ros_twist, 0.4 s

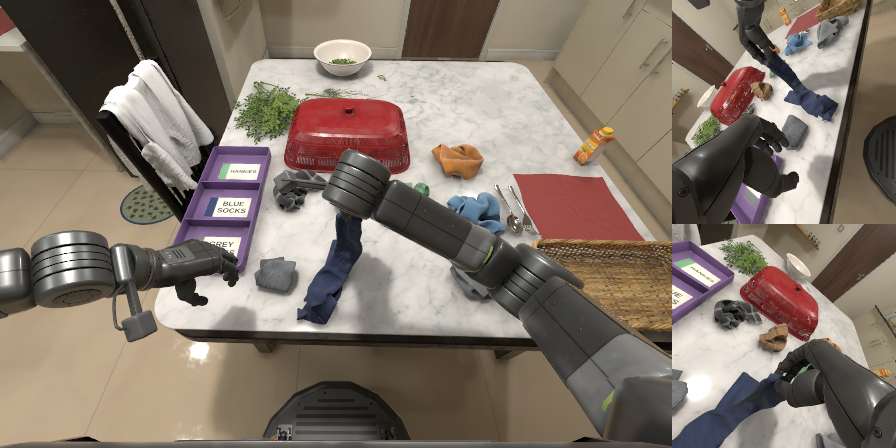R 448 -24 176, 0 0 -100, 99 -14 0, 0, tips 17 44 123, 24 58 126, 5 58 125, -12 51 122, -27 53 109. L 302 218 145, 0 -1 -100, -71 70 0, 39, tips 15 -19 124, 21 -74 125, 4 -74 125, -13 -75 122, -28 -76 109. Base. Head 0 52. Camera 76 2 644, 60 0 -80, 0 -100 0

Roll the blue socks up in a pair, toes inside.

right_twist: {linear: {x: -0.091, y: 0.020, z: 0.124}, angular: {x: 0.01, y: 0.07, z: 0.07}}
right_gripper: {position: 0.000}
right_thumb: {thumb_x: 0.000, thumb_y: 0.000, thumb_z: 0.000}
right_index: {index_x: 0.000, index_y: 0.000, index_z: 0.000}
right_middle: {middle_x: 0.000, middle_y: 0.000, middle_z: 0.000}
right_ring: {ring_x: 0.000, ring_y: 0.000, ring_z: 0.000}
right_little: {little_x: 0.000, little_y: 0.000, little_z: 0.000}
left_twist: {linear: {x: 0.000, y: 0.000, z: 0.000}, angular: {x: 0.00, y: 0.00, z: 0.00}}
left_gripper: {position: 0.040}
left_thumb: {thumb_x: 0.000, thumb_y: 0.000, thumb_z: 0.000}
left_index: {index_x: 0.000, index_y: 0.000, index_z: 0.000}
left_middle: {middle_x: 0.000, middle_y: 0.000, middle_z: 0.000}
left_ring: {ring_x: 0.000, ring_y: 0.000, ring_z: 0.000}
left_little: {little_x: 0.000, little_y: 0.000, little_z: 0.000}
cmd_vel: {linear: {x: 0.000, y: 0.000}, angular: {z: 0.000}}
head: {pan: 0.00, tilt: 0.00}
